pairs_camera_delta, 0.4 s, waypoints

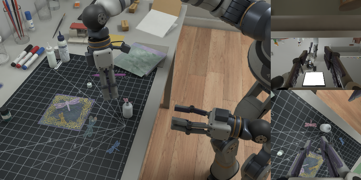R -82 2 850, 12 86 49, 27 45 -85, 30. L 130 78 817, -97 -17 19, -26 65 -72, 52. Camera 648, 0 -74 -67

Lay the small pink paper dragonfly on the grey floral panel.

R: position x=+22 y=-18 z=+18 rotation rx=+3.6 ry=-20.5 rz=-14.5 | L: position x=+0 y=+0 z=+0
